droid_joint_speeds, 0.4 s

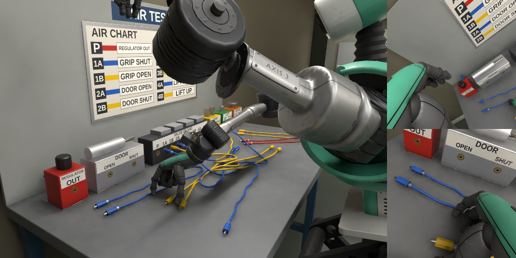R joints 89 7 -96 94 -142 67 -72, 498 181 15, 1 38 -92, 100 -3 0, 49, tips 16 3 125, 15 91 125, 6 43 74, -10 41 66, -22 39 60. L joints 132 46 -61 86 84 -115 38, 470 239 487, 0 0 -100, -100 0 0, 96, tips 15 12 123, 21 -106 124, 4 -106 125, -13 -107 122, -28 -104 102. Torso joints 199. Base. Camera 39 727 404, 54 -80 -27, -83 -56 0

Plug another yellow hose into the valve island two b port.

[-0.01, 0.04, -0.03, 0.22, -0.07, 0.13, 0.14, 0.49, 0.000, 0.000, 0.000, 0.000, 0.000, 0.000, 0.000, 0.000, 0.000, 0.000, 0.000, 0.000, 0.000, 0.000, 0.000, 0.00, 0.00, 0.00, 0.00, 0.00, 0.00, 0.00, 0.00, 0.000, 0.000, 0.000, 0.000, 0.000, 0.000, 0.000, 0.000, 0.000, 0.000, 0.000, 0.000, 0.000, 0.000, 0.000, 0.000, 0.000, 0.000, 0.000]
